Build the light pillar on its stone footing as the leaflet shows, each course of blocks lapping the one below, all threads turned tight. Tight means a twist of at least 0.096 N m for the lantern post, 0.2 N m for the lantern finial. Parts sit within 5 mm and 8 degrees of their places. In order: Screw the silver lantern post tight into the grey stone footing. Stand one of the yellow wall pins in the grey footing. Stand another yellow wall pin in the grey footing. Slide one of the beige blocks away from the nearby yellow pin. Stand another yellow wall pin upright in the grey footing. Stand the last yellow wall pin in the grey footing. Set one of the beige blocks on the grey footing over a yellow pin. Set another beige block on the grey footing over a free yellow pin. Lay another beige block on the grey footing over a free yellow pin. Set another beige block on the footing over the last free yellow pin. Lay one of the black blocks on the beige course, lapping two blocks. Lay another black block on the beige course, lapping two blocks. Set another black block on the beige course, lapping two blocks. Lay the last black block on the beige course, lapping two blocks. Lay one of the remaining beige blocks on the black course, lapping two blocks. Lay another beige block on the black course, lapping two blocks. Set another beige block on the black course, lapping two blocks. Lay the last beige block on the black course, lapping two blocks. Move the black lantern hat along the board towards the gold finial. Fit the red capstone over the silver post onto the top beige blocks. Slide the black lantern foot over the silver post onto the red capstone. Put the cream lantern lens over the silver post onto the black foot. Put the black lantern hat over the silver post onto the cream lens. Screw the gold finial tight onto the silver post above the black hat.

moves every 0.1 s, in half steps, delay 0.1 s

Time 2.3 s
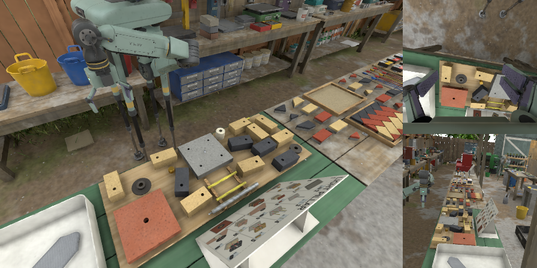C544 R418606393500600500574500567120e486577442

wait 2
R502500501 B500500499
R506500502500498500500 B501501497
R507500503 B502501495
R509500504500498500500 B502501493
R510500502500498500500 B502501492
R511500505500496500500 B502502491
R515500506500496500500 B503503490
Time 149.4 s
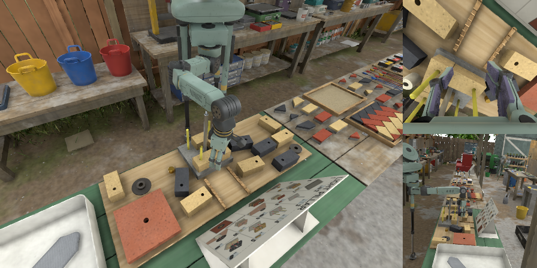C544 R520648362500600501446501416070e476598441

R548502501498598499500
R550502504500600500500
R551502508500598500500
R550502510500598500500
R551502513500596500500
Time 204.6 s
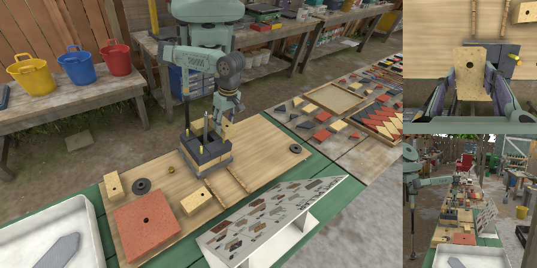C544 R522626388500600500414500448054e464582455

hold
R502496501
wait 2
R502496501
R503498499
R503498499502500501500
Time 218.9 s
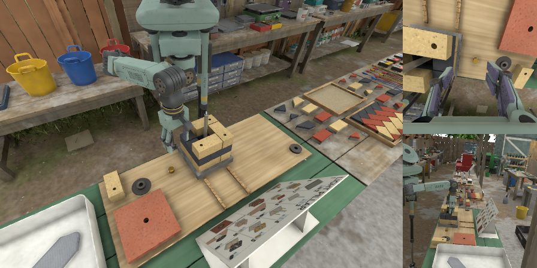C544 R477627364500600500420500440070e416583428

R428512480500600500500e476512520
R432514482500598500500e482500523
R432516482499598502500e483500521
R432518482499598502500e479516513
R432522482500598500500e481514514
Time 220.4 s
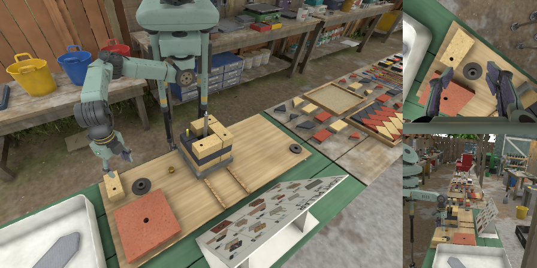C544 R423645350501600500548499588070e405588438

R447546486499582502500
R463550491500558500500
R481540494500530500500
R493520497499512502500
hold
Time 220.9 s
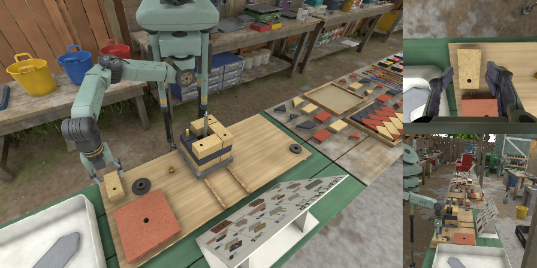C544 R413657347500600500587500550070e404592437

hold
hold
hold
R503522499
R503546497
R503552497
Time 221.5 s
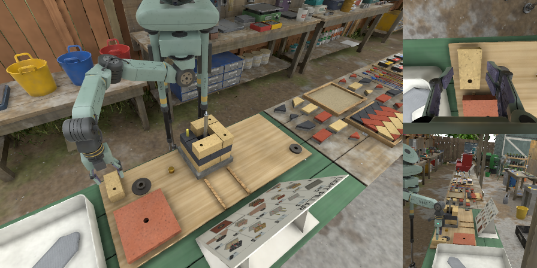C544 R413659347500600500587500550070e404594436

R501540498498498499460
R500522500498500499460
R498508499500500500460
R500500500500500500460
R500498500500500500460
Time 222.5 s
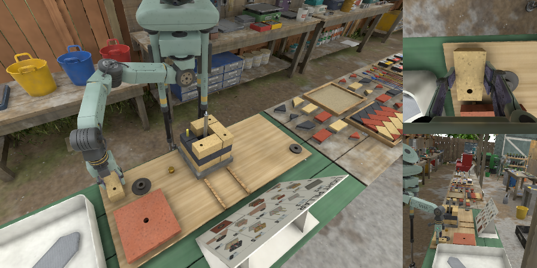C544 R413667346500600500587500550054e403597436

R504440502500498500500
R515416506498484499500
R528412516500464500500
R552424526499436502500e499472517
R570440534500414500500e496482520
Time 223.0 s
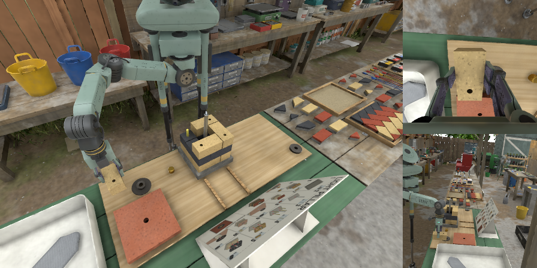C544 R416652348501600500579499561054e404590438

R580450538500404500500
R580452538500404500500
R581452539501402498500
R580454538501402498500
R580454538501402498500
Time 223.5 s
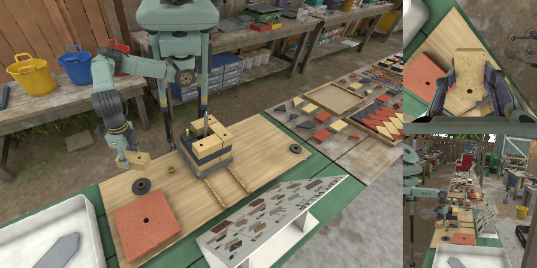C544 R438638359500600500498500600054e404585442

R583454539500400500500
R583456539500402500500
R585458540501400498500
R581462539501402498500
R581466539501402498500e513514469
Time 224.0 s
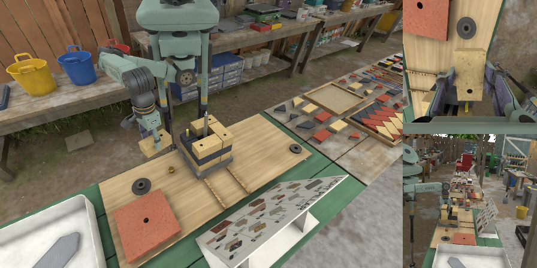C544 R460627369500600500419500559054e406584439

R583472539500402500500
R583478539500404500500
R583490539500406500500
R581504541503412499500
R570514536503430499500
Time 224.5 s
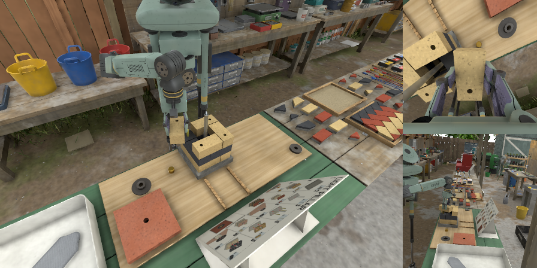C544 R482622380500600499403500475054e412589428

R552514526500454500500
R527508514500478500500
hold
R500498500501500498500
hold
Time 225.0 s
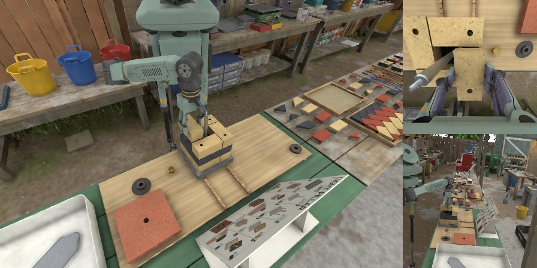C544 R491625384500600500415500447054e415591424

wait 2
R500496500
R501500498502500501500
R501510498
R502520501
R500532500e493502506
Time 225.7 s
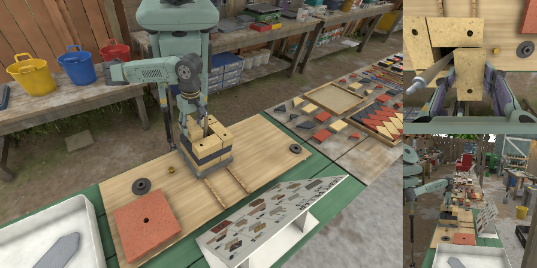C544 R491626384500600500415500448054e415591424

R499542502e493492512
R500538500e493492510
R500526500
R498510499
hold
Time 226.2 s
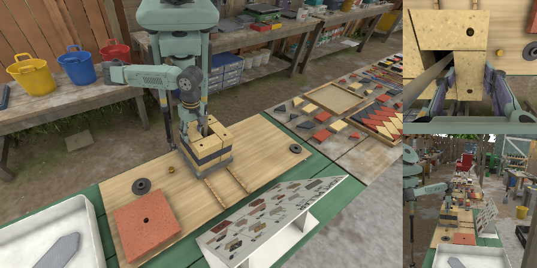C544 R492636384500600500415500448054e413592426

R499496502
hold
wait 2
R500500500500500500510
R500500500500500500507
hold
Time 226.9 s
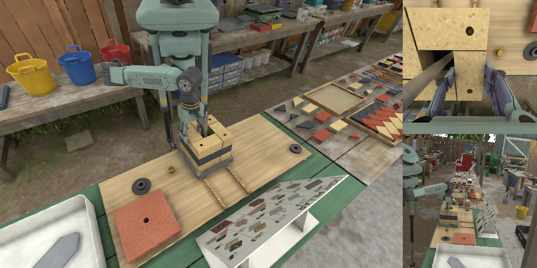C544 R491637384500600500415500448057e413592426

hold
R500486500
R500462500
R487450490499506502491
R463454474499516502500
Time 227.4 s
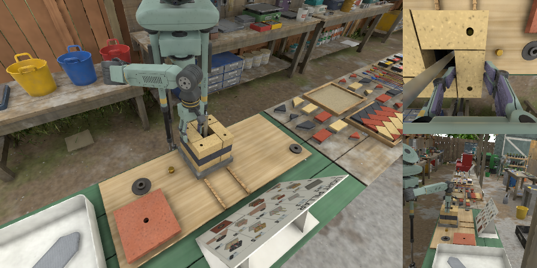C544 R491633384500600500415500448061e413590426

R436474456500524500500
R415498440500532500500
R404520434500538500500
R404534434500540500500
R408544435500538500500
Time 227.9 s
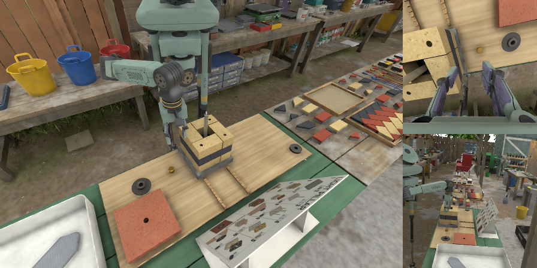C544 R472630370500600501404500473052e408590432

R412554437499538502500
R415564438497540501500
R420570442497538501500
R424572448499536502500
R431576452499534502500
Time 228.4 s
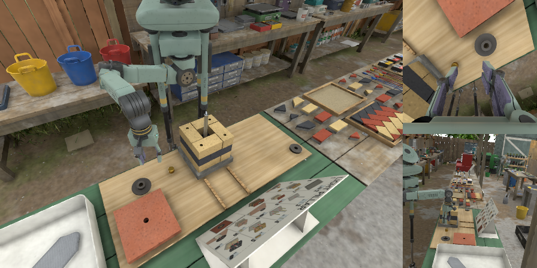C544 R451643356501600501400501504052e406596432

R450572464497524501500
R471562477497514501500
R487544490499508502500
R497522497
hold
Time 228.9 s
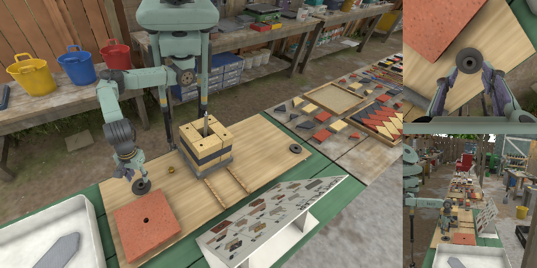C544 R439660348500600501403500524052e405604430

hold
hold
hold
R501524498498498499500
R502546496
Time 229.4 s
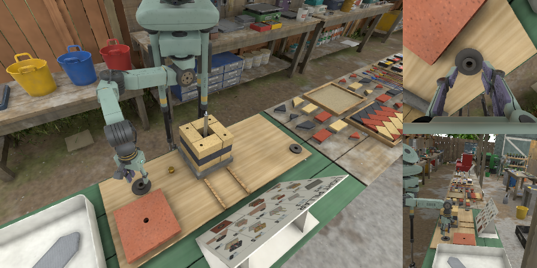C544 R439662347500600500403500523052e404605430

R501552498498500499500e494534500
R501540498
R500520500
hold
R500500500
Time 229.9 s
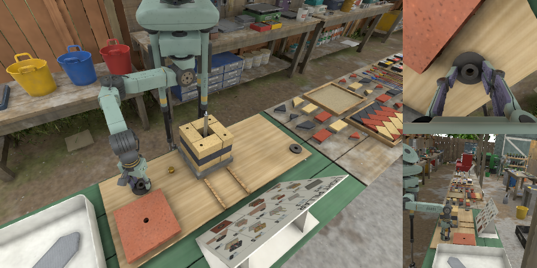C544 R440671347500600499403500523052e403611430

R500500500500500500460
R500500500500500500460
R500500500500500500460
R500500500500500500460
R500500500500500500463
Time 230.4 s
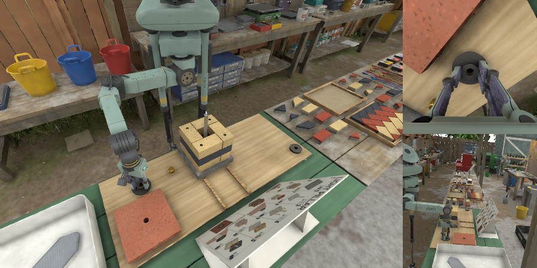C544 R440671347500600499403500523035e404611430

hold
hold
hold
R502498501
R508484506
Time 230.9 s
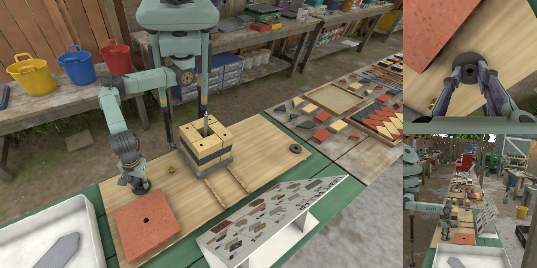C544 R440671347500600499403500523034e404611430

R521472513
R544476529
R564490540
R560504538
R544514529
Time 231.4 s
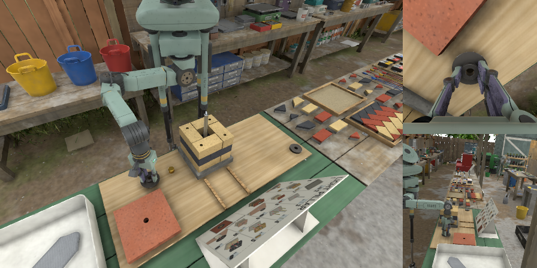C544 R451667354500600499403500523034e403608432

R522520516
R508522506
R503514499
R501506498
hold
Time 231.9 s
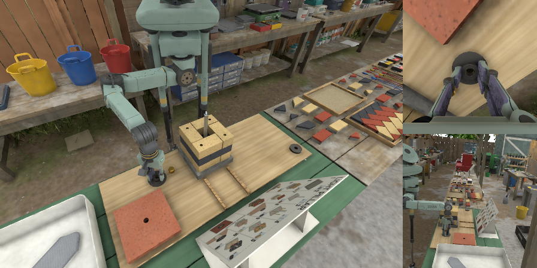C544 R454671356500600499403500523034e403609431

hold
R500502500500500500510
hold
R500500500
hold
R500486500
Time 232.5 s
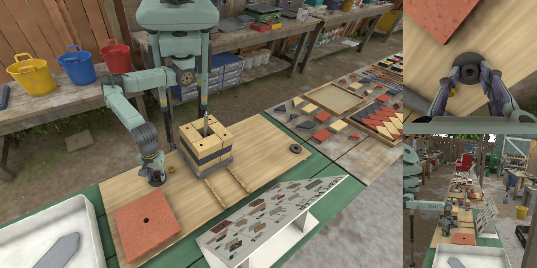C544 R454671356500600499403500523044e403609431

R500464500
R494448493498508490500
R484444482493522475500
R474458469485536459503
R466478457477546447503
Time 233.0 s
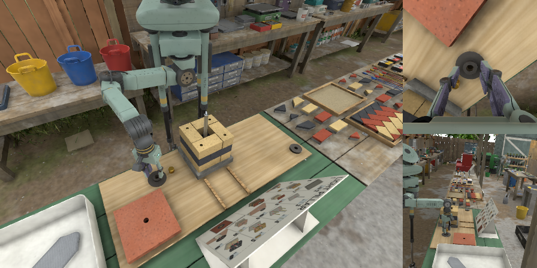C544 R452660354512599495406512533044e399609437

R462492451468552441500
R461498449463554443500
R461502449456554449500
R461508449454552455500e482616584
R468516452457544462500e495608568
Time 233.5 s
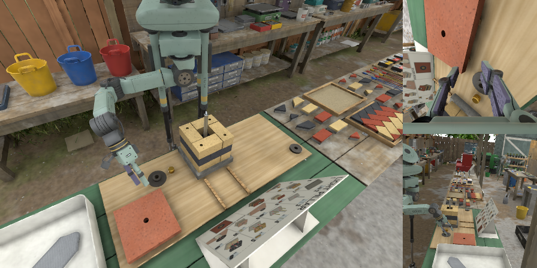C544 R443659342543580458442560555047e391627453

R482524460469532476500e505584544
R496524474481518488500e507550518
R503514488491508496500
hold
R500500500
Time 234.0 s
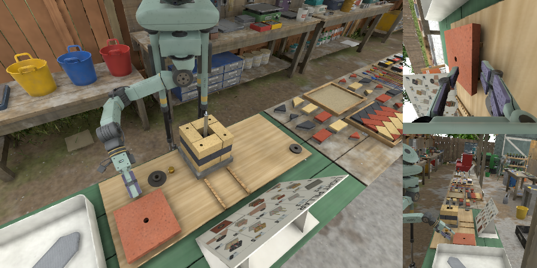C544 R439663334543558430470582549047e391645463

hold
hold
R504506495
R507512490501500498500
R508514486
R507514488
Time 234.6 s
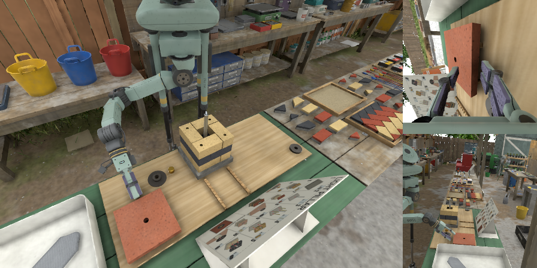C544 R440664333543557430470582549047e391646462

R508514491
R507514490
R505508489
R505502489
R507502490
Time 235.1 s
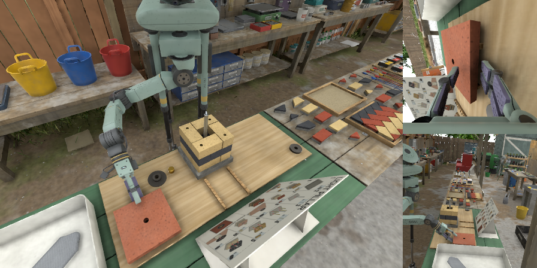C544 R441667330543557430470582549047e393647459

R508502491498500499500
R504502495490500493500
R500502500479500487500
R498502504474500485500
R498502504472500484500
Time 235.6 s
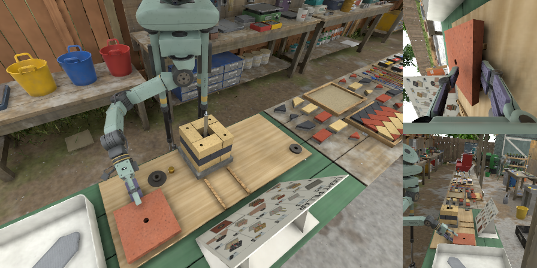C544 R442667329546548425475588541047e395655462

R499500502473500482500
R500500500473500482500
R501500498474500485500
R505498493476500485500
R507494488478500486500
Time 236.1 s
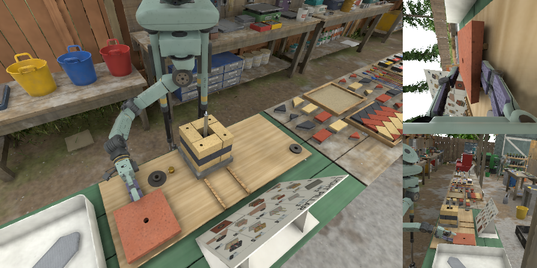C544 R441667330551524417487597521048e403672469

R512492481481500488497
R514492478486500492500
R515490474
R515492474497500497500
R518494473497500497500
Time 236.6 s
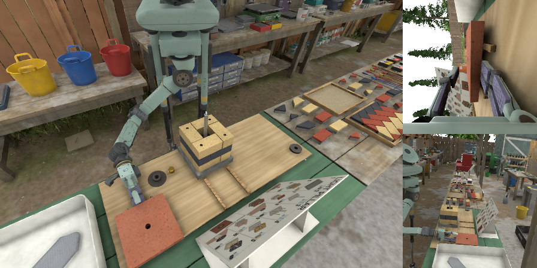C544 R444667326552512415494599510046e408678466

R516496472
R517496470500502500500
R517496470
R519498471
R519498471500500500500
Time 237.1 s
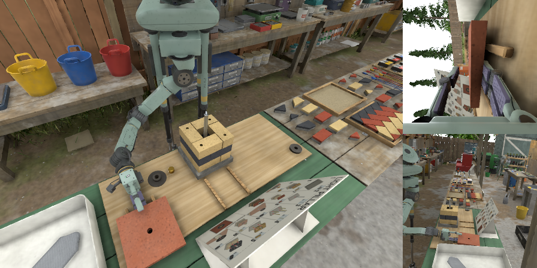C544 R449666318552511415494599510046e409676457

R516498472
R516498472
R518500473
R511498483
hold
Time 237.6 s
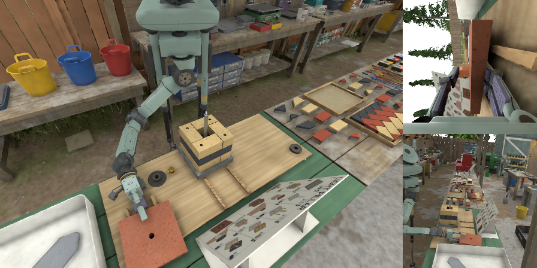C544 R453666311552512416494599510046e410673451

hold
hold
R501498492
R505498487
R507498490
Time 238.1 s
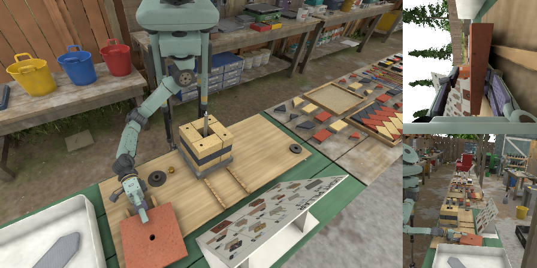C544 R454666309552511415494599510046e410673450

hold
hold
hold
R500498500502500501460
R500498500504500502460
R499498502504502502460
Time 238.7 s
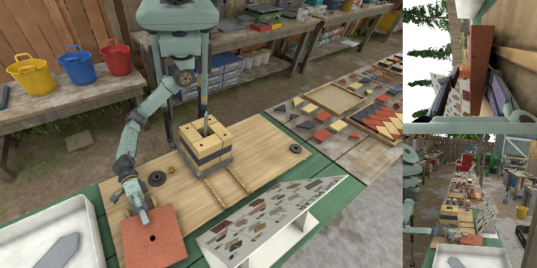C544 R454666309552513416493599511039e409671449

R499498502502502501461
R498498504500500500500
R498494504499498497500
R498480506492492494500
R499466508487488490500
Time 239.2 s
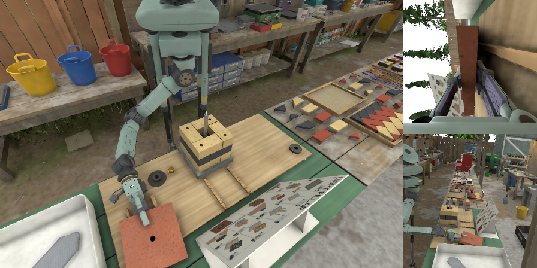C544 R454667309552515416492599513023e408670449

R498452510483486489500
R499450513483484489500
R505444515483482489500
R509442521484478487500
R515430530488472488500
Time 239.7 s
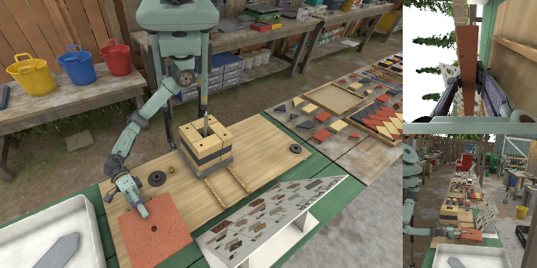C544 R454656313568503427498600503023e413673446

R525422543491466492500
R530418547492464492500
R534418549494464493500
R530418547496464494500
R531416550496462494500
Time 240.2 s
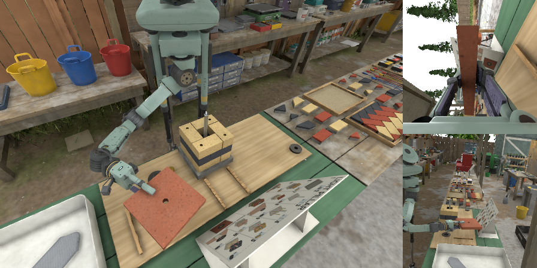C544 R462637324589502454499600501023e410663439

R530416552497462492500
R531422550497464492500
R533424551498464490500
R534422553498462490500
R535426556499460493500
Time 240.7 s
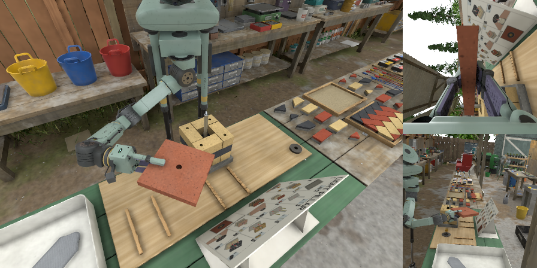C544 R469620336599501486499600500023e410653431

R536428559499460493500
R537436561501460492500
R539440566501458492500
R540450569501460492500
R543460573501460492500
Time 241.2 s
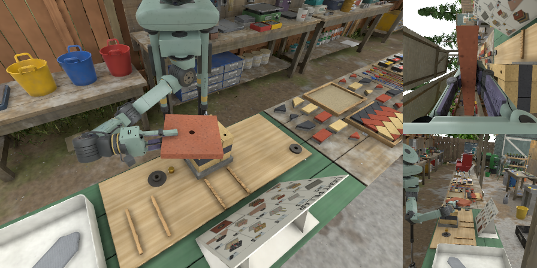C544 R479605353597501525499600499023e415642421

R546474576503460493500
R547484579503460493500
R542494574503464493500
R539500566505468493500
R529506549505476493500
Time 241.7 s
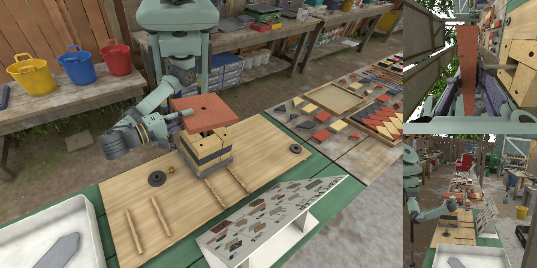C544 R491602373582501558499600499023e421642415

R519512532505484493500
R510508517
hold
hold
hold
